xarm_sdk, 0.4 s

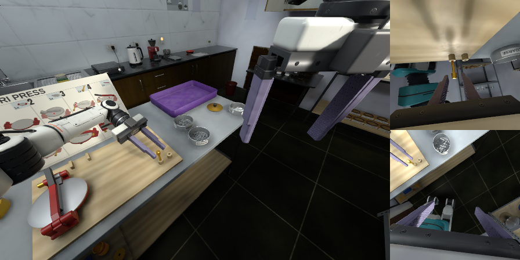R 328 -177 314, 0 0 -100, 0 -100 0, 128. L 487 124 89, -50 -75 -43, 83 -56 0, 40. Base. Camera 154 -4 481, 75 -4 -66, -5 -100 0
right.set_servo_cartesian([327.8, -176.7, 314.4, -179.9, -0.1, -0.1])
right.set_gripper_position(850)
left.set_servo_cartesian([486.7, 124.0, 88.7, 179.7, 64.8, 55.9])
left.set_gripper_position(263)
base.move(0.0, 0.0, 0.0)

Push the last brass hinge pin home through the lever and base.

left.set_servo_cartesian([486.8, 124.0, 88.9, 179.6, 64.8, 55.9])
left.set_gripper_position(0)
base.move(-0.1, 0.0, 0.0)
